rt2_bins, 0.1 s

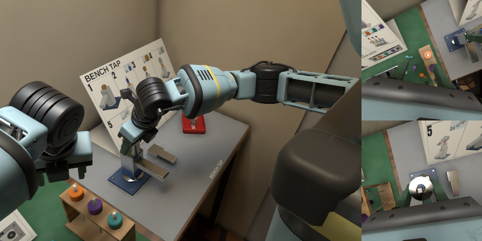R 519 -12 137, 35 9 -93, 22 -98 -1, 48. L 454 201 233, 31 -3 -95, -38 -92 -9, 62. Base. Camera 79 288 654, 52 -59 -62, -70 -71 9

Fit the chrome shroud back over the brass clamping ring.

0 128 128 128 128 128 128 165 128 128 128 128 128 128 110 128 128 128
